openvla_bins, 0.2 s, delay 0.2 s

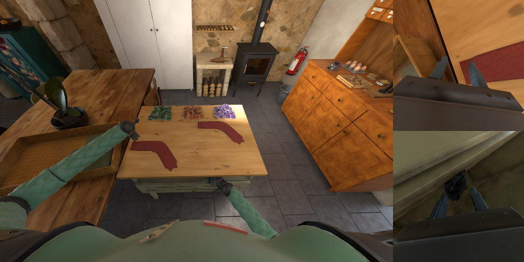R 79 315 1048, -66 -41 63, -74 20 -64, 52. L -448 34 954, -26 25 93, 75 66 3, 51. Base. Head 0 50. Camera 1608, 0 -64 -77

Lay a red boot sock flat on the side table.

128 128 128 128 128 128 121 130 133 123 113 124 94 119 128 128 128 128 128
